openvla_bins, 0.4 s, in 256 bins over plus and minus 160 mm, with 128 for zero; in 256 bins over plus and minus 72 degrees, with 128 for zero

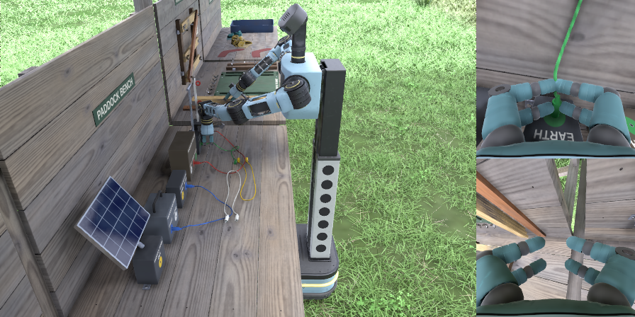R -67 -348 2313, -57 44 69, -36 62 -70, 25, tips 19 -20 109, 19 21 109, -19 21 109, -19 -21 110. L -160 -67 2058, 1 87 50, 10 50 -86, 0, tips 19 5 106, 19 -5 106, -19 -9 106, -19 12 107. Base. Camera 977, -4 -87 -49

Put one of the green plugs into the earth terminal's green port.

127 128 128 128 128 128 57 128 128 128 128 128 128 128 128 128 128 128 128 127 128 128 128 128 128 1 128 128 128 128 128 128 128 128 128 128 128 128 128 128 128
